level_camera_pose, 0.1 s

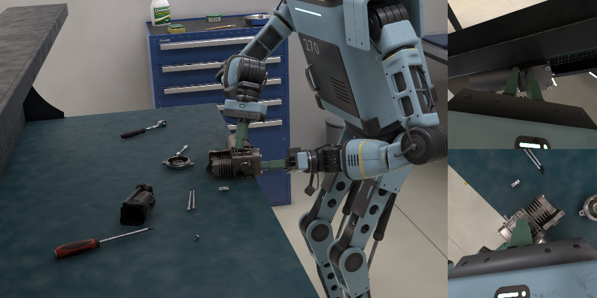R 12 607 1688, -21 90 -39, -90 -2 43, 0. L 76 685 1721, -100 0 -9, 8 -45 -89, 18. Base. Camera 697, -2 34 94, 100 5 0
R503652672479590461410498543000 L519671680400500491508455411018 B500500500

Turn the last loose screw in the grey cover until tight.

R503655672480591463410498543000 L518671680400499491509503400018
